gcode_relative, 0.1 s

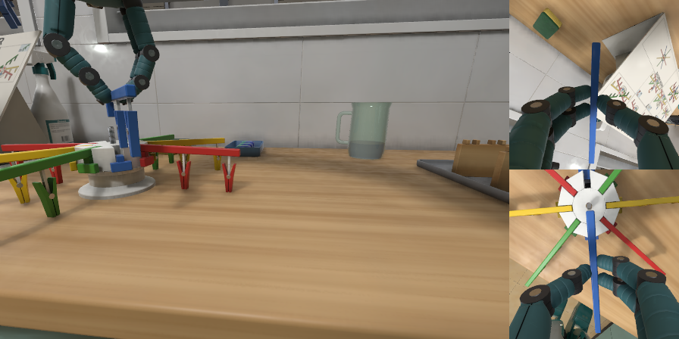R 471 159 1026, 2 -1 -100, 60 -80 2, 3, tips 0 -10 146, 12 10 147, -12 10 146. L 581 374 1178, 67 17 -72, -51 82 -28, 3, tips 0 10 145, 12 -10 147, -12 -10 147. Base. Head 0 14. Camera 195 0 1003, 97 0 -25, 0 -100 0

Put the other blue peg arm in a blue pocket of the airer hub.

T1 G91 G1 X-4.5 Y-2.9 Z-7.2 A0.2 B-0.2 C0.0 S0.0
T2 G91 G1 X0.0 Y0.0 Z0.0 A0.0 B0.0 C0.0 S0.0
